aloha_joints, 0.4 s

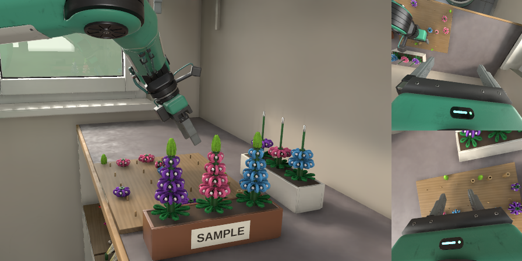R joints 101 36 -114 105 -118 64 81, 664 -160 112, 50 -3 -86, -3 -100 2, 56. L joints 118 18 -91 72 -67 105 -123, 626 62 431, 0 0 -100, 0 100 0, 110. Torso joints 601. Base. Camera 315 -996 358, 38 89 -25, 92 -39 2
[2.057, 0.308, -1.593, 1.261, -1.162, 1.825, -2.141, 1.00, 1.755, 0.623, -1.984, 1.840, -2.063, 1.116, 1.419, 0.51, 0.601, 0.000, 0.000, 0.000]

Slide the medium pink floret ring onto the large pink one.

[2.058, 0.307, -1.592, 1.258, -1.162, 1.827, -2.142, 1.00, 1.708, 0.455, -1.971, 1.904, -2.133, 1.209, 1.655, 0.51, 0.599, 0.000, 0.000, 0.000]
